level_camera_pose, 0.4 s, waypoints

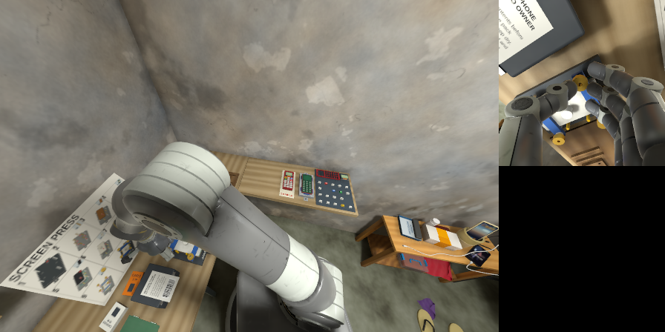R -350 750 212, -3 100 3, -73 -4 69, 12, tips 0 -19 176, 30 16 178, 0 17 178, -30 17 178. Base. Camera 831, 0 74 67, 100 0 0
R413687303497600503427496569012t500500500i500500500m500500500r500500500 B500500500

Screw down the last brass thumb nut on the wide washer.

R412688303497600501408496539001t500505500i500495500m500495500r500495500
